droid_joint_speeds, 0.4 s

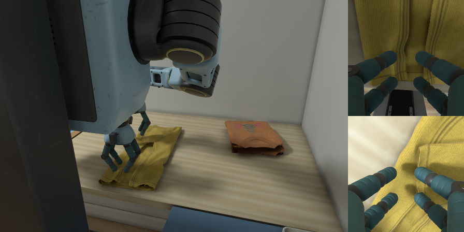R joints 59 0 -81 69 -122 87 -56, 452 58 52, 0 -1 -100, 54 -84 1, 20, tips 19 -18 131, 19 18 131, -19 18 131, -19 -18 131. L joints 42 21 -90 122 -137 98 11, 235 4 48, 0 0 -100, 8 -100 0, 21, tips 19 18 131, 19 -18 131, -19 -18 131, -19 18 131. Torso joints 755. Base. Camera -339 -333 465, 89 27 -38, 28 -96 -2

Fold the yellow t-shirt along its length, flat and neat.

[0.00, 0.08, 0.03, 0.14, 0.00, 0.06, 0.17, 0.71, 0.001, -0.014, 0.000, 0.000, 0.015, 0.000, 0.000, 0.015, 0.000, 0.000, -0.015, 0.000, -0.02, 0.02, 0.02, 0.03, -0.01, 0.02, 0.10, 0.71, 0.000, 0.014, -0.002, 0.000, -0.015, 0.000, 0.000, -0.015, 0.000, 0.000, 0.015, 0.000, 0.000, 0.000, 0.000, 0.000]
